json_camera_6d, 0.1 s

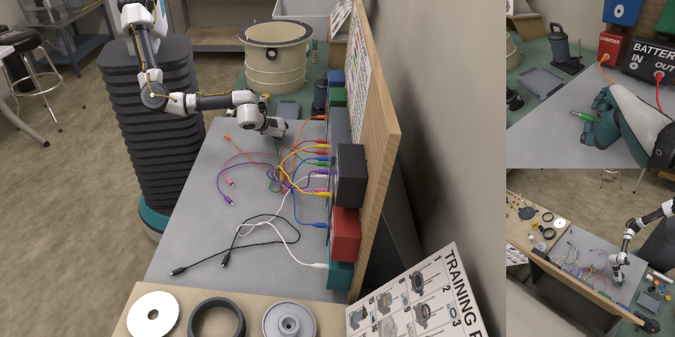R 77 -141 1381, -4 30 95, 99 -13 8, 15, tips 17 25 106, 17 68 108, 7 43 74, -10 41 66, -21 39 60. Base. Camera 1583, -5 -77 -64
{"arm": {"position": [0.077, -0.141, 1.381], "rotation": [-0.151, -0.944, 0.293, 0.988, -0.132, 0.082], "gripper": 0.015, "thumb": [0.017, 0.025, 0.106], "index": [0.017, 0.068, 0.108], "middle": [0.007, 0.043, 0.074], "ring": [-0.010, 0.041, 0.066], "little": [-0.021, 0.039, 0.060]}, "base": [0.000, 0.000, 0.000]}

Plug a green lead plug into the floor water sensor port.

{"arm": {"position": [0.078, -0.132, 1.390], "rotation": [-0.151, -0.944, 0.294, 0.988, -0.132, 0.082], "gripper": 0.014, "thumb": [0.017, 0.026, 0.106], "index": [0.017, 0.067, 0.108], "middle": [0.007, 0.043, 0.074], "ring": [-0.010, 0.041, 0.065], "little": [-0.021, 0.039, 0.059]}, "base": [0.000, 0.000, 0.000]}
